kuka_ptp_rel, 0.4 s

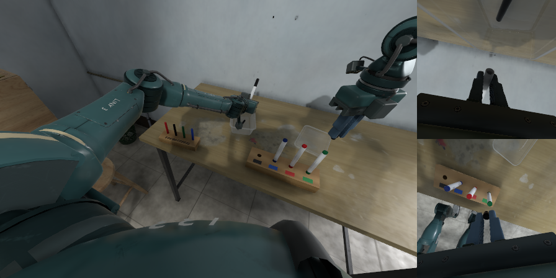R joints 107 29 -99 84 -75 91 -160, 511 -133 222, -1 0 -100, 56 -83 0, 12. L joints 85 24 -113 67 10 -36 -79, 743 148 103, 92 -7 -38, 8 100 0, 13. Torso joints 286. Base. Camera 101 36 495, 62 31 -72, 45 -89 0

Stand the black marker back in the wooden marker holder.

R: GRIP(0.0)
L: PTP_REL {A1 -1.47, A2 1.40, A3 7.49, A4 0.39, A5 3.43, A6 -0.79, A7 7.79}
L: GRIP(0.0)
